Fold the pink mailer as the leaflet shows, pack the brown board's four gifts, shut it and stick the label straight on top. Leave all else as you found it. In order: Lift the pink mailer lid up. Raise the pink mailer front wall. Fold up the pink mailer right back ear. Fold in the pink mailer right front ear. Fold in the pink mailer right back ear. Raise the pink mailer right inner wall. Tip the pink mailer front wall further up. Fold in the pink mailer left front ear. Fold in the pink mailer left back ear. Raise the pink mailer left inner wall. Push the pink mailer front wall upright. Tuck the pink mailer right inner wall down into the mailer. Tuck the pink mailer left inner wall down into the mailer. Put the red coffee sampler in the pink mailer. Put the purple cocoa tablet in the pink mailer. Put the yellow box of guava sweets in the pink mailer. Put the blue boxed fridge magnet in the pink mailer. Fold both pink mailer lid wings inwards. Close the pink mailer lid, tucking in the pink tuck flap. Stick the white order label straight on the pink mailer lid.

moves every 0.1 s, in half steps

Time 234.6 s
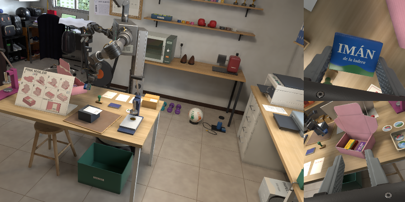C525 R336643856490535407403519518034e394633955 L387702705471595509485486598068e443606653

L435504605504464497500e329520547
L422502599501462494500e310510571
L417500594499462492500e309498598
L415500590495462491500
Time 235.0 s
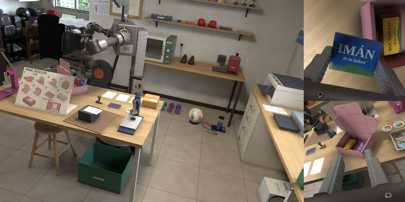C525 R335643856490535407403519518034e394634955 L370703725473596502460487591068e406608666

L415500590491462489500
L413500590489462489500
L415500588487464490500
L415500588489472493500
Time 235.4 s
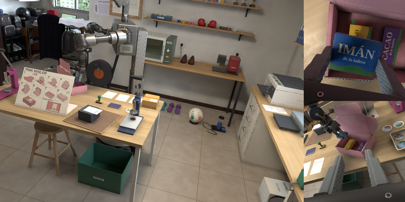C525 R335643856490535407403519517034e394634955 L352703743482598488437498578068e376606695

L417506590493482495500e431490636
L422526585498492498500e449496622
L429540574e469516599
L458532546
